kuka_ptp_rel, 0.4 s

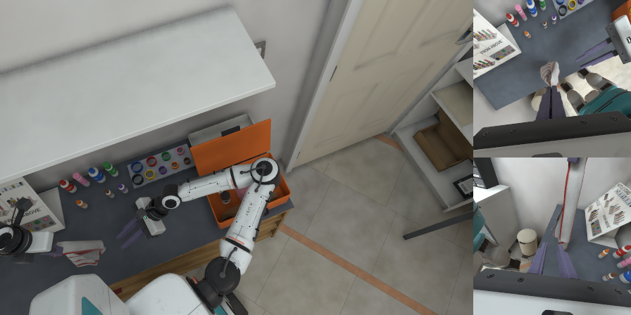R joints 94 68 -105 131 114 -29 -37, 367 -54 205, 13 82 -56, 99 -16 -1, 27. L joints 138 21 -111 92 134 -89 25, 408 78 367, 0 0 -100, -59 -81 0, 2. Torso joints 357. Base. Camera -14 -242 1281, 31 -26 -91, -65 -76 -1

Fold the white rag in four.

R: PTP_REL {A1 -2.76, A2 -0.28, A3 0.93, A4 -1.81, A5 2.77, A6 1.22, A7 -4.91}
L: PTP_REL {A1 3.31, A2 -1.62, A3 -3.91, A4 0.51, A5 3.53, A6 2.55, A7 14.63}
L: GRIP(3.0)
